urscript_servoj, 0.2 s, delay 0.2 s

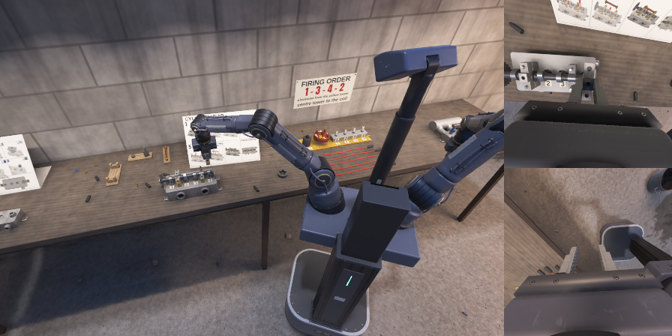R joints 29 11 9 105 -24 60 -100, 381 -386 186, 0 0 -100, -100 -1 0, 40. L joints 113 26 37 64 -9 68 -53, 100 751 200, 18 9 -98, 49 -87 1, 19. Torso joints 575. Base. Camera -786 229 1037, 70 23 -68, 29 -96 -2
servoj([0.5102, 0.1891, 0.1566, 1.8292, -0.4148, 1.0390, -1.7407]) # right
rq_move(163) # right
servoj([1.9655, 0.4593, 0.6459, 1.1228, -0.1568, 1.1783, -0.9334]) # left
rq_move(211) # left
set_torso([0.575])
set_base([0.000, 0.000, 0.0000])

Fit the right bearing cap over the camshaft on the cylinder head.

servoj([1.9692, 0.5467, 0.6155, 0.9753, -0.1684, 1.2349, -0.9788]) # left
rq_move(255) # left
